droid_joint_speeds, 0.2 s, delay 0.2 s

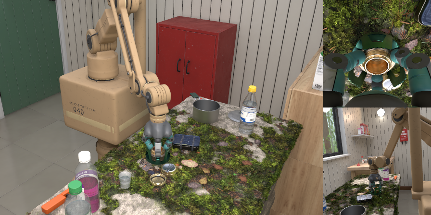R joints -61 51 148 1 89 -31, 299 499 845, 0 2 -100, -5 100 2, 49, tips 0 -33 120, 31 18 121, -30 18 121. Torso joints 124. Camera 1204 1071 1550, -76 -47 -45, -54 84 2

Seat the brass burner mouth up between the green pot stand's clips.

[0.00, 0.00, 0.00, 0.00, 0.00, 0.00, 0.60, 0.000, -0.081, 0.022, 0.085, 0.048, 0.033, -0.085, 0.053, 0.032, 0.000]
